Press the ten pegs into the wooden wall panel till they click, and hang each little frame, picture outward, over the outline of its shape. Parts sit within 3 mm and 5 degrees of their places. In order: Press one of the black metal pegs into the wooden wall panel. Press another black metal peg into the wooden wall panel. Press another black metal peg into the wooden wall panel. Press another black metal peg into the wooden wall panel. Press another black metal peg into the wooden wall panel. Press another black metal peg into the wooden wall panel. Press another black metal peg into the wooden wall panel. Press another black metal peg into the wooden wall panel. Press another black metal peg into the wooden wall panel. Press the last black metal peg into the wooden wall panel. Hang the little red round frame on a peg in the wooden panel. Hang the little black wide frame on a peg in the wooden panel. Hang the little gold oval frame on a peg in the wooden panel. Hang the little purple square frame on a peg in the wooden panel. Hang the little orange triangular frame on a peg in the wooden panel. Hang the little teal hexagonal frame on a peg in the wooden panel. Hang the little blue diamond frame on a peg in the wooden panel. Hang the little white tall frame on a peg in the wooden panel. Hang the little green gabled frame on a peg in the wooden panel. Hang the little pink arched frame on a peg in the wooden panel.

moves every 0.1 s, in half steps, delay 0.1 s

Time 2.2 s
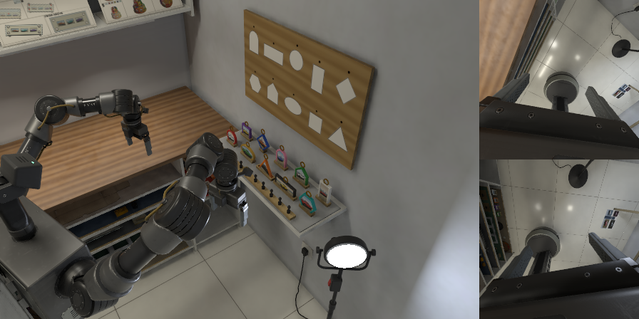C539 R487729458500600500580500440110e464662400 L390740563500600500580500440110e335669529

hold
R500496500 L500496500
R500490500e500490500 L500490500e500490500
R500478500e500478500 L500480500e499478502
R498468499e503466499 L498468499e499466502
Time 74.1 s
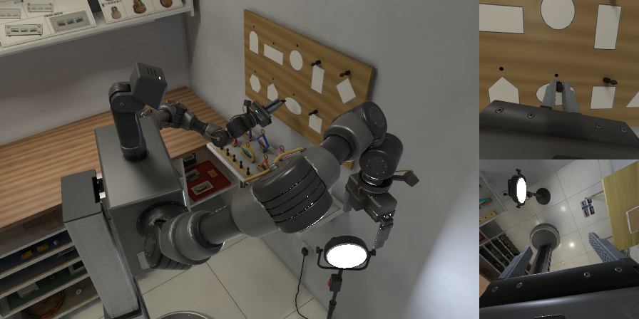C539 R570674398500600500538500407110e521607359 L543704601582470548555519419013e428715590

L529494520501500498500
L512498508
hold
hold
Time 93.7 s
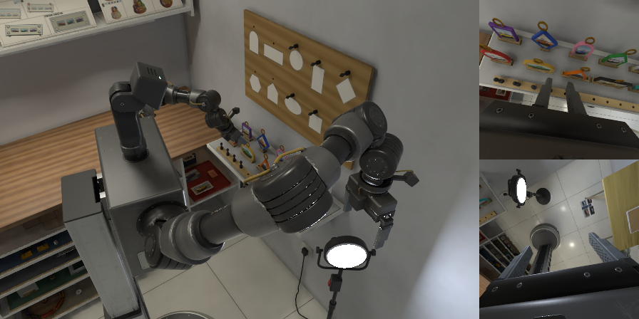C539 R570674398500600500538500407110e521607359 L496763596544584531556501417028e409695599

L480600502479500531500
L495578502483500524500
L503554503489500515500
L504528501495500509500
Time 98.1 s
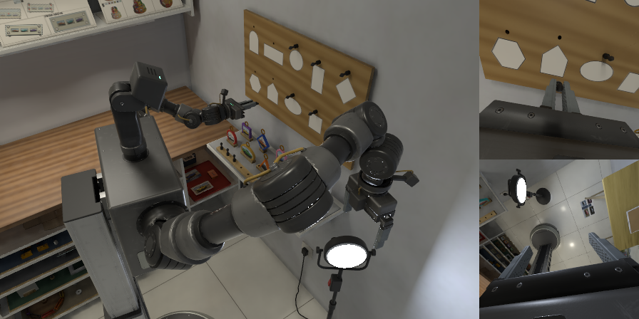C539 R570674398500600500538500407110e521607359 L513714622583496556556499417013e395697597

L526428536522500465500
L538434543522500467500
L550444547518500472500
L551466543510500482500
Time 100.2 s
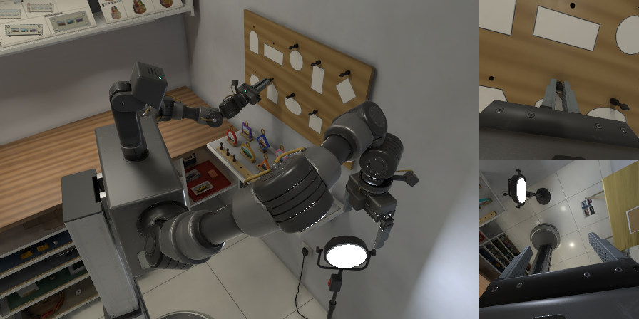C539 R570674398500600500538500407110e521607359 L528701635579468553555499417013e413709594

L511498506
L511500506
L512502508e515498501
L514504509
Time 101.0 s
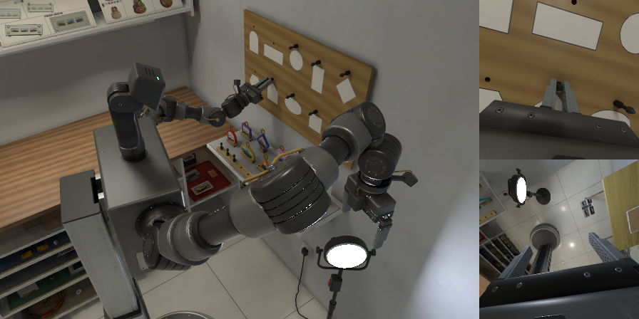C539 R569674398500600500538500407110e521607359 L530700637578467552555499417013e416709594

L523508512
L505504504500500500500
hold
hold
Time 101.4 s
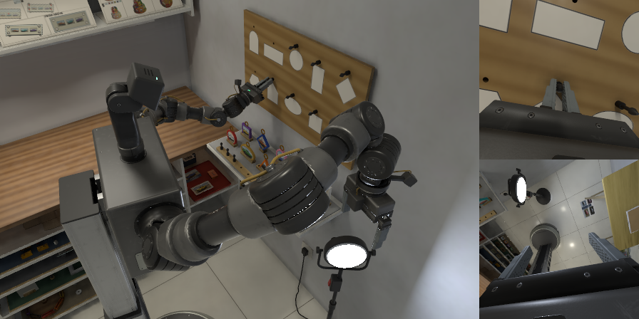C539 R569674398500600500538500407110e521607359 L530700637578467552555499417012e416710594

L508504503499500502500
hold
hold
R505502504 L500502500
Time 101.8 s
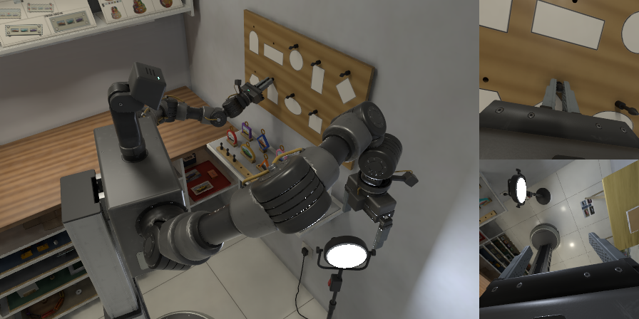C539 R569674398500600500538500407110e521607359 L530700637578467553555499417012e416710594

L495498496
L493498496
hold
L493498496
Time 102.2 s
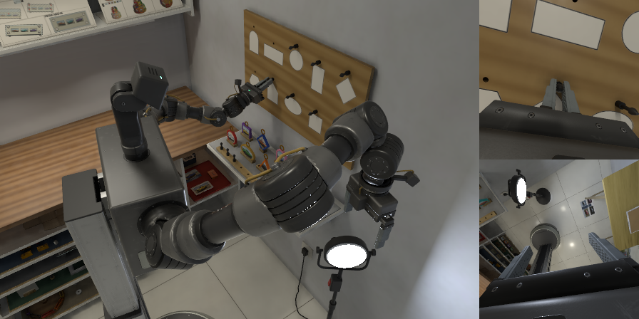C539 R570675398500600500538500407110e521607359 L530700637578467553555499417012e415709594

hold
L493498496500500500500
L497498497
hold
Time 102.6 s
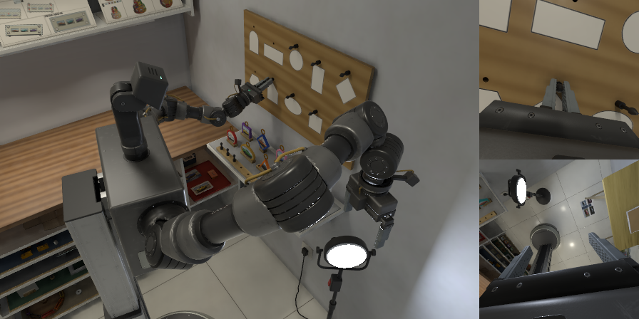C539 R570674398500600500538500407110e521607360 L530700637579468552555499417013e415709594

L496498499
hold
L498498499
hold
hold
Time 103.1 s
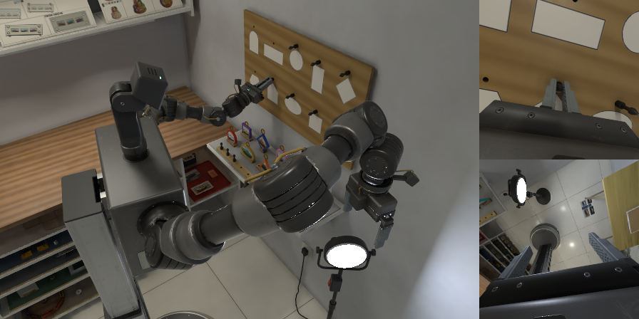C539 R570674398500600500538500407110e521607360 L530700637579468553555499417013e415709594

hold
L498498499500500500516
hold
hold
hold
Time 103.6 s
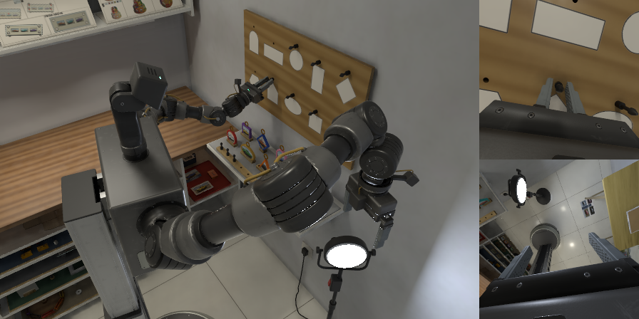C539 R570674398500600500538500407110e521607360 L530700637579468552555499417029e415709594

L493502496
L471510480499500502500
L447520465496500505500
L436540459490500516500
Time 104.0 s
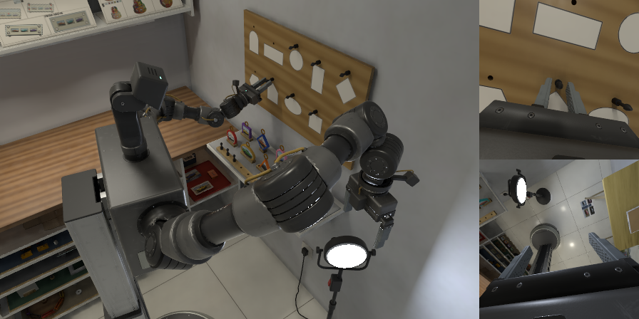C539 R570675398500600500538500407110e521607360 L525702633579470553555499417029e409708595

L441558463483500526500
L451568471481500531500
L462572476478500533500
L467572480478500533500
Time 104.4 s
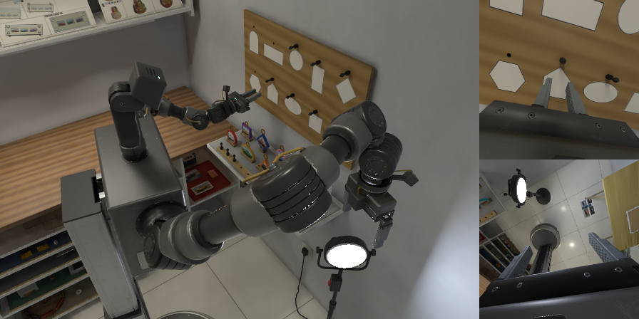C539 R569674398500600500538500407110e521607360 L514715627583493556556499417029e397701596

L467570480478500533500
L465570479478502533500
L463570477478502533500
L463568477478500533500
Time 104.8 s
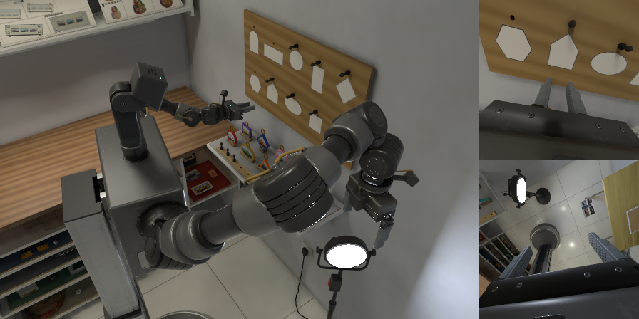C539 R570674398500600500538500407110e521607360 L507730623582520554555499417029e390693597

L463570477478500535500
L463570479478500535500
L461570478478500535500
L460568476478500533500
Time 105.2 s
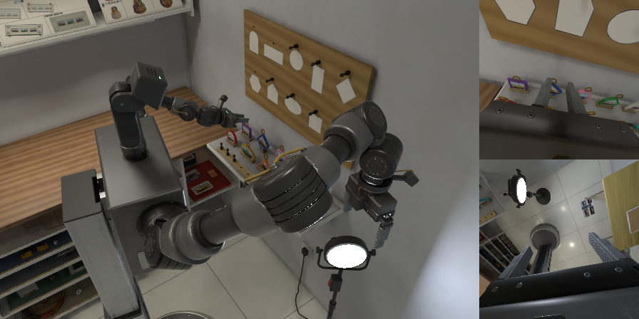C539 R570674398500600500538500407110e521607360 L500744618574547549556499417029e388688597

L460568476478500533500
L458568475478500535500
L457568477478500535500
L459568478478500535500
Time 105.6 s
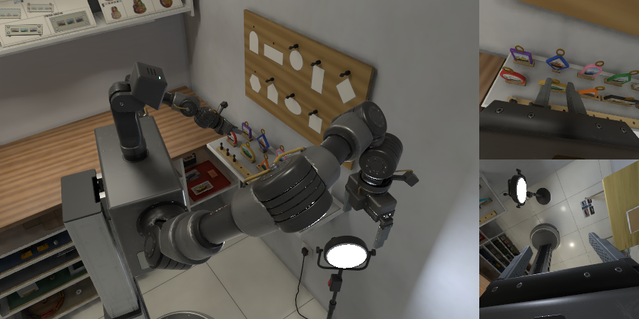C539 R570674398500600500538500407110e521607360 L490760613558571539556499417029e389688598

L463568477478500535500e532512505
L469570481478500535500
L477568488478500535500
L486570491478502533500
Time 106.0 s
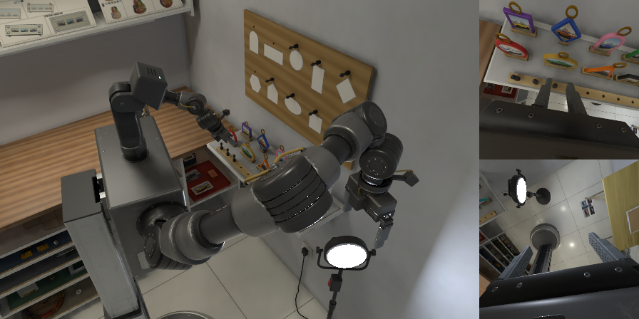C539 R570674398500600500538500407110e521607360 L484772609542586528556500417029e396692598

L497562497481500530500
L500548500485500525500
L502532501490500516500
L500516500495500509500
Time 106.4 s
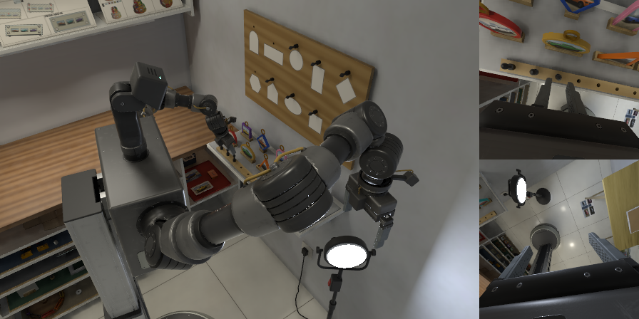C539 R570674398500600500538500407110e521607360 L484782609527595518556500417029e407698598

L500504500
hold
hold
hold
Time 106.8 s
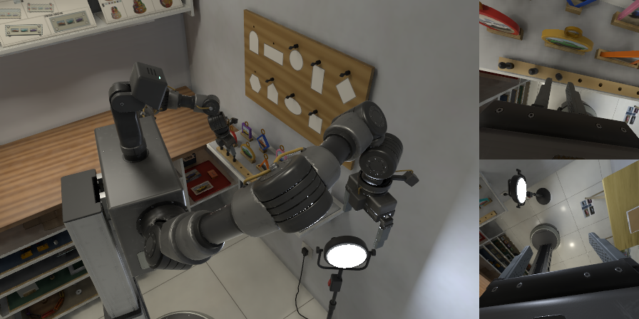C539 R570674398500600500538500407110e521607360 L484783609525595517556500417029e408698598

hold
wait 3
L501500498
hold
hold
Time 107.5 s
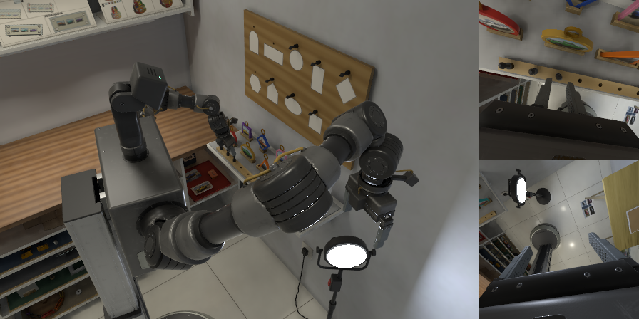C539 R570674398500600500538500407110e521607360 L484783609526595517556500417029e408698598

L501504503500500500496
L506524506
L512546508
L512552508
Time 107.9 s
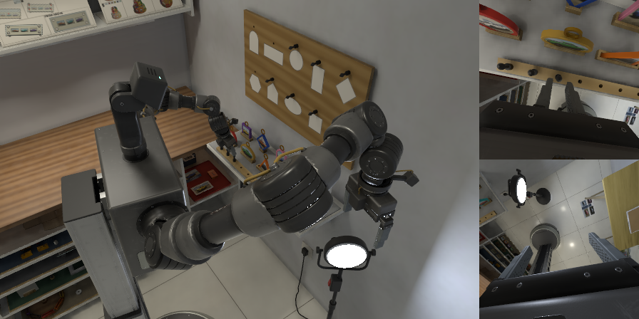C539 R570674398500600500538500407110e521607360 L485786610525595517556500417025e410701597

L512544508503500499500
L506526506
hold
hold
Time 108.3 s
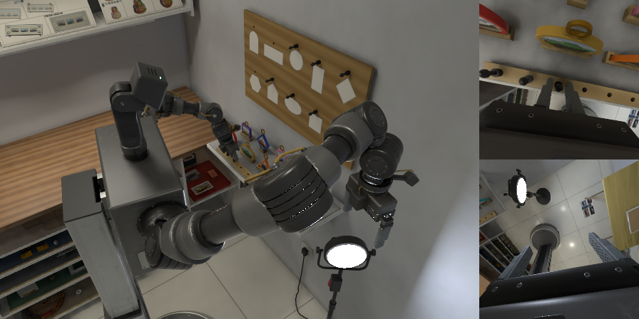C539 R570674398500600500538500407110e521607360 L487794611526595518556500417025e412704596

L499498497500500500475
hold
L500500500
hold
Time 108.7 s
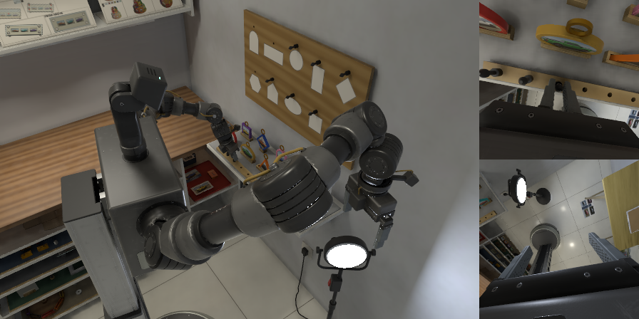C539 R570674398500600500538500407110e521607360 L487794611526595518556500417013e412704596

hold
hold
L500474500
L500444500501500498500
L503414503505500491500
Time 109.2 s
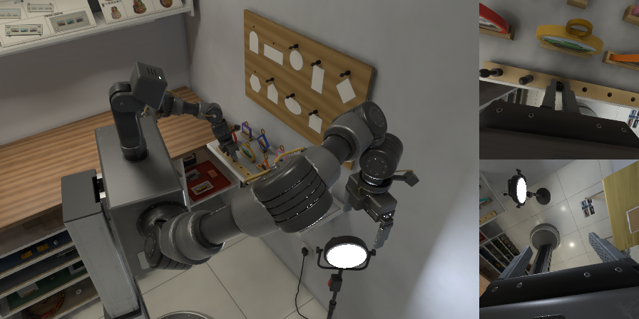C539 R570674398500600500538500407110e521607360 L487790611526595518556500417013e411702597

L505400504510500482500
L507392504517500474500
L511390506521500469500
L516392508522500467500
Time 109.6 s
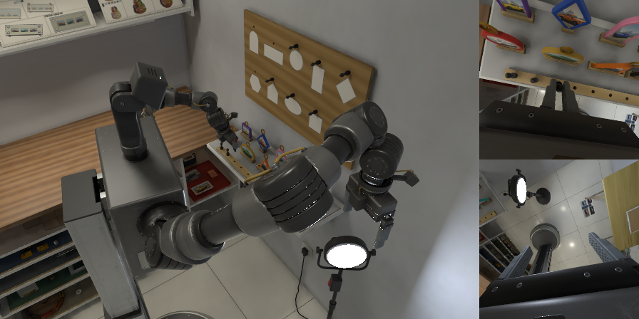C539 R570674398500600500538500407110e521607360 L488770612538589526556500417013e400692599

L520392511520502467500
L521396513520502467500
L525394515522500467500
L526394515522500467500
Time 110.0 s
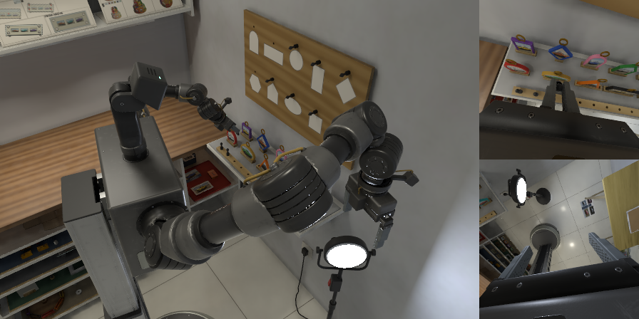C539 R570674398500600500538500407110e521607360 L492748614557573538556500417013e390684598

R500500500 L528392516522500467500
L530394519522500467500
L531392519522500467500
L531394519522500467500
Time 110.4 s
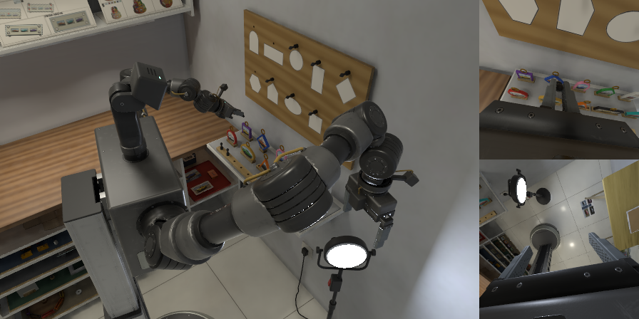C539 R570674398500600500538500407110e521607360 L499724618572549549556500417013e385679598

L531392521522500465500
L531394519522502465500
L530392519522500465500
L530390519522500467500
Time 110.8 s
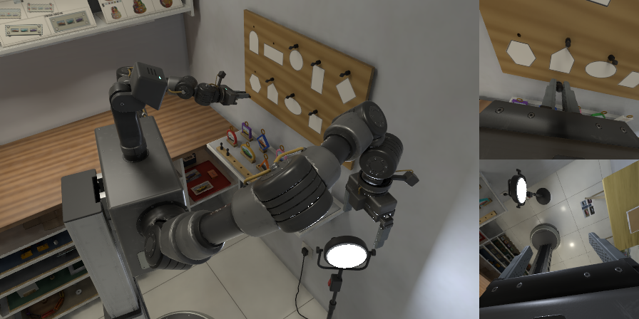C539 R570674398500600500538500407110e521607360 L505702622581522554556500417013e384678597

L530392517522500467500
L530392517522500467500e521514505
L528394516522500467500e530516506
L526390517522500465500
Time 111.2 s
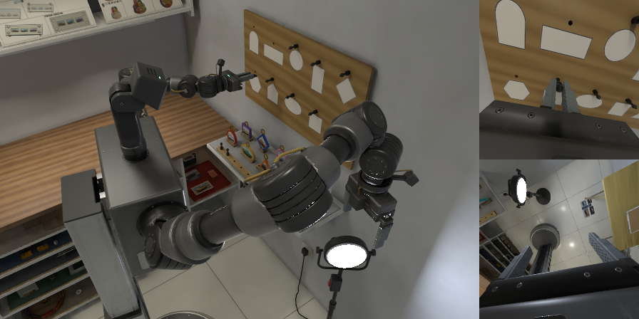C539 R570674398500600500538500407110e521607360 L510682626583499556556500417013e388681598

L528396516522500467500
L540408524520500471500
L552430533514500477500
L552460533509500486500
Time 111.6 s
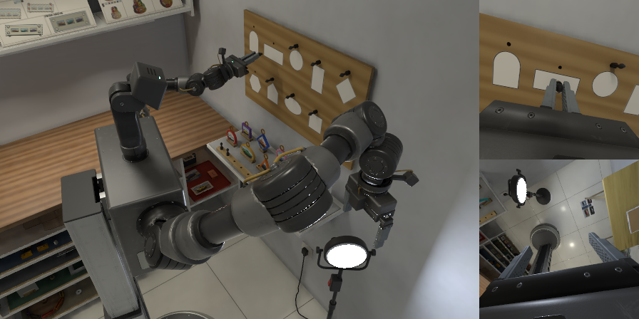C539 R570674398500600500538500407110e521607360 L517663630580474554556500417013e399687599

L542486525
L523498512
hold
hold
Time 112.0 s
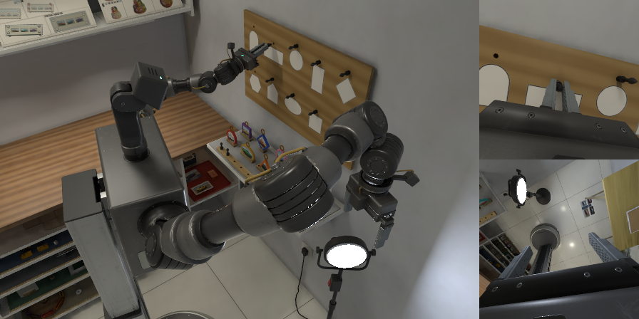C539 R570674398500600500538500407110e521607360 L525659635579469553556500417013e406690599

hold
L500500500
hold
hold
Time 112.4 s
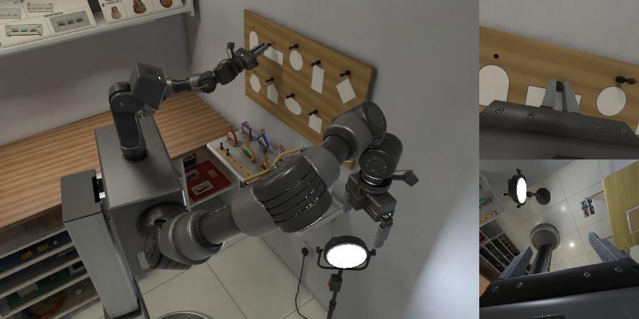C539 R570674398500600500538500407110e521607360 L524659635579469553556500417013e406690599

hold
hold
hold
hold
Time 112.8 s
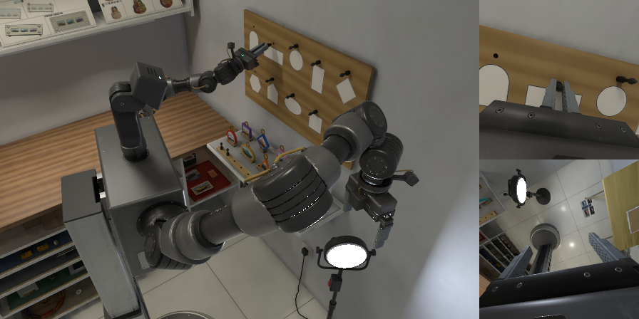C539 R570674398500600500538500407110e521607360 L524659635579469553556500417013e406690599

L504500501
L507500504
L509498505
L509498505
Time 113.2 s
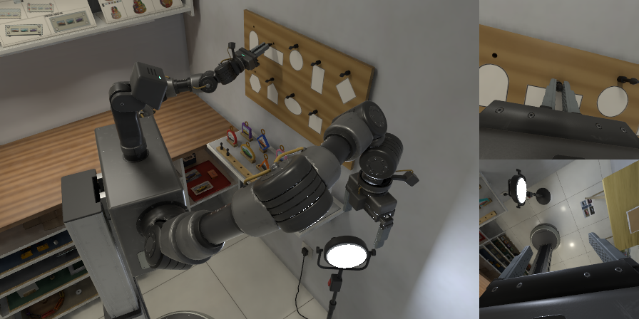C539 R570674398500600500538500407110e521607360 L526659635579469553556500417013e407690599

L509500505
L511500506
L511500506
L510500508
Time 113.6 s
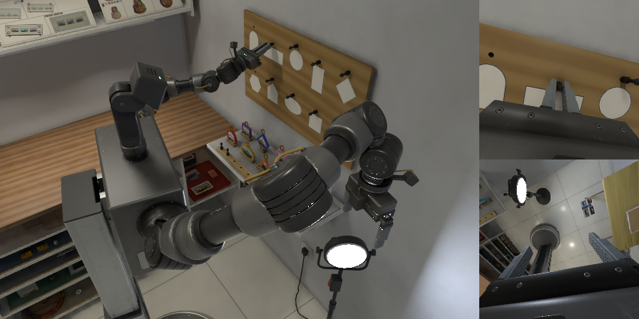C539 R570674398500600500538500407110e521607360 L528659637579469553556500417013e409691599

L510502508
L512502508
L514504509
L516504510
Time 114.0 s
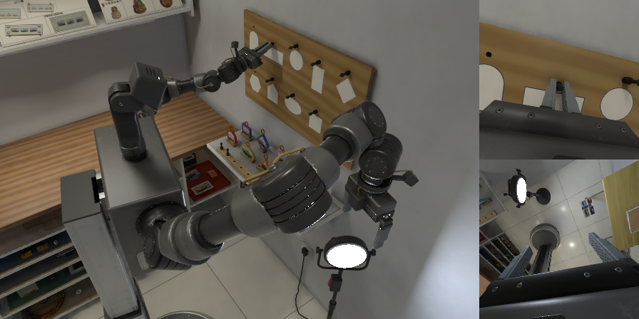C539 R569674398500600500538500407110e521607360 L529659637579469553556500417013e411692599

L519506513
L523508514
L525510515
L523510514
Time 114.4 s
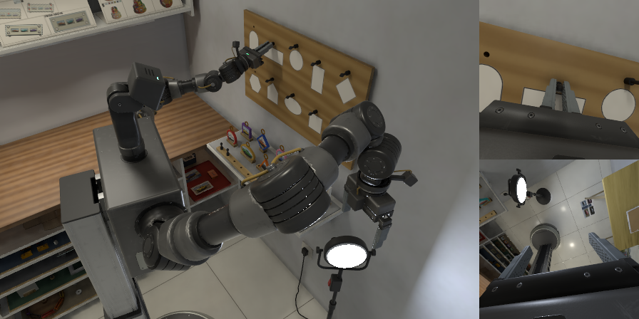C539 R569674398500600500538500407110e521607360 L530659638579468553556500417013e413693599

L526510515
L530510517
L511506506499500502500
hold
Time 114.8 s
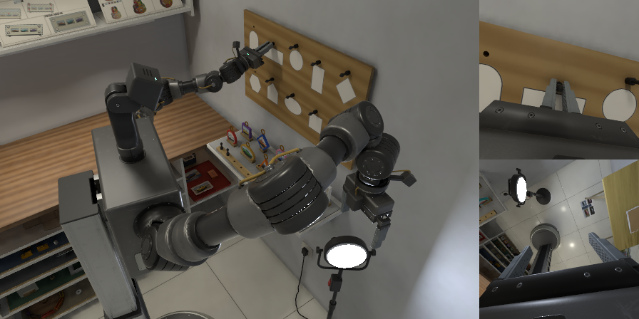C539 R568674398500600500538500407110e521607360 L530659638579468553556500417013e413693599

hold
hold
hold
hold
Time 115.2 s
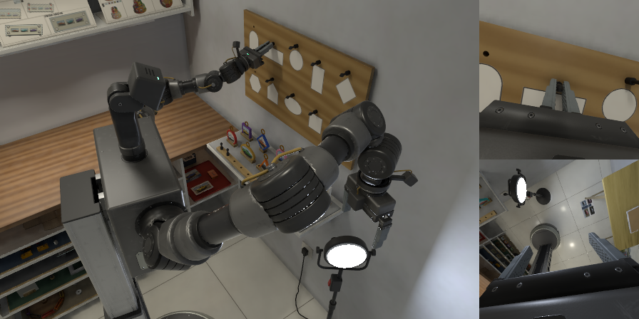C539 R569674398500600500538500407110e521607360 L530659638579468553556500417013e413693599

R507504504 L506502502
L499500497
hold
L499500497
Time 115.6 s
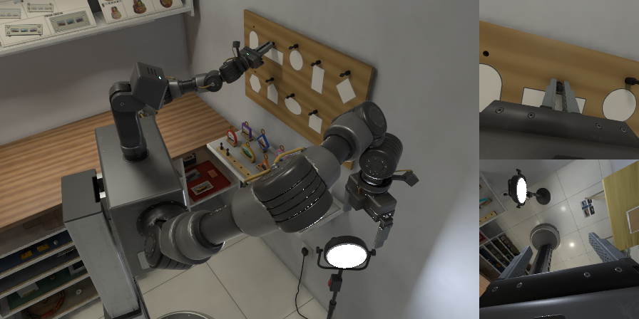C539 R570675399500600500538500407110e521607360 L530659638579469553556500417012e412692599

hold
hold
hold
L497500497500500500516
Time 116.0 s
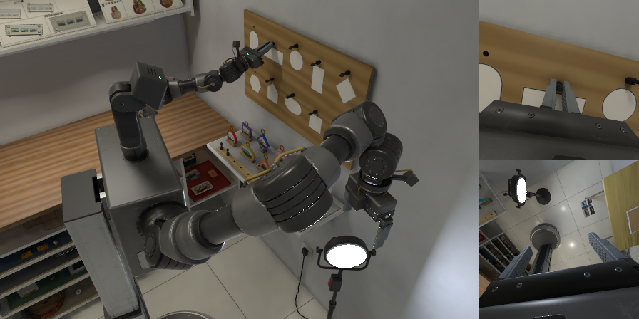C539 R570674399500600500538500407110e521607360 L530659638579469553556500417012e412692599

hold
hold
L500498500
L488504492499500502500
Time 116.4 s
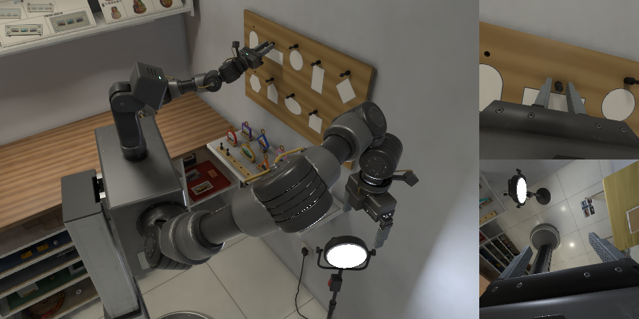C539 R570674398500600500538500407110e521607360 L529659638579469553556500417028e411692599

L465514478
L445534469495500509500
L438562470488500517500
R497498497 L445588477483500526500
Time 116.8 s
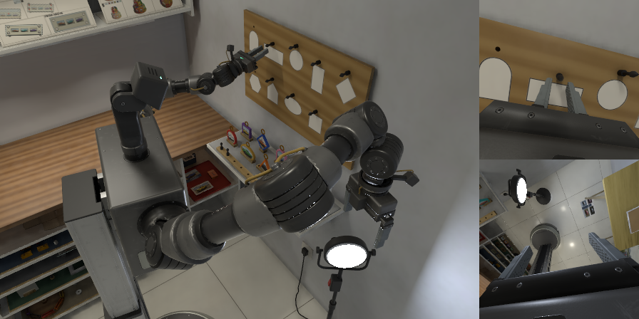C539 R570675399500600500538500407110e521607360 L520666633581476554556500417028e399689599

L455604484479500531500
L459608490478500533500
L461608491478500533500
L456610491478500535500
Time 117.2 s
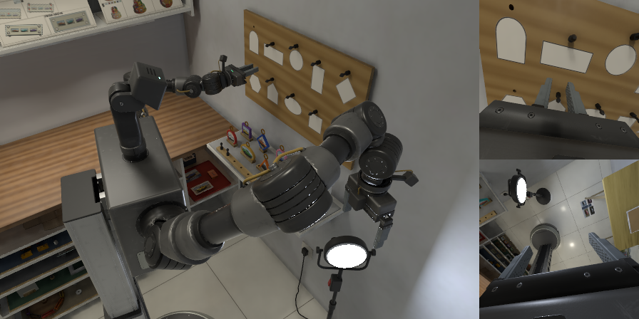C539 R570674398500600500538500407110e521607360 L511688630583502556556500417028e388682598

L455608491478500535500
L455606491478500533500
L455608489478500533500
R501500503 L455608489478500535500
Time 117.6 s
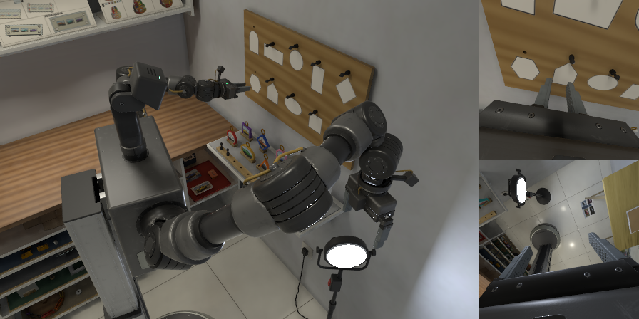C539 R570674398500600500538500407110e521607360 L502710628579530553556500417028e382677597

L455606489478500535500
L455606489478500535500
L453606488476500532500
L452606486476500532500
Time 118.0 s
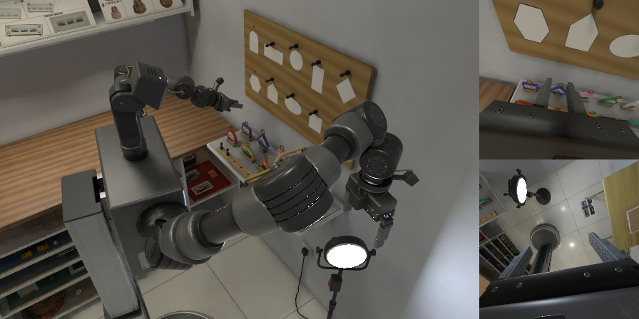C539 R570674399500600500538500407110e521607360 L493732626569555547556500417028e382677597

L452606486478500535500
L454604486478500535500
L454604486478500535500
L454604486478500533500
